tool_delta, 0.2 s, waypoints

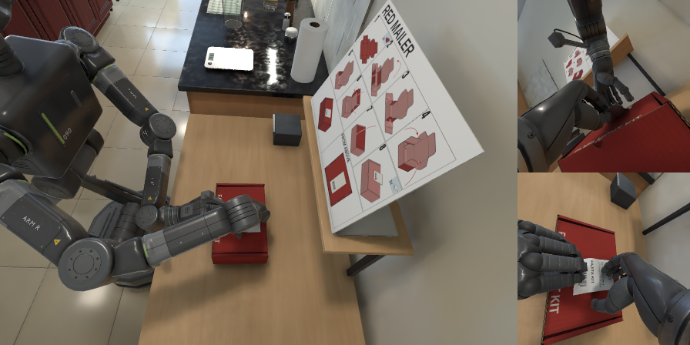R 17 745 316, -9 98 -17, 47 19 86, 59, tips 15 9 124, 21 84 126, 4 84 125, -13 85 122, -27 87 109. L -41 737 333, 87 47 12, -47 88 -3, 0, tips 15 -41 123, 20 -51 125, 5 -52 125, -12 -47 121, -27 -50 110. Base. Camera 1647, 6 82 56, 100 -7 0

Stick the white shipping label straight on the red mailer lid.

R501501511500500499501t500500500i500501500m500500500r500499500l499499500 L500500500500500500500t501489496i500509497m500503499r500501500l500500500 B501501500
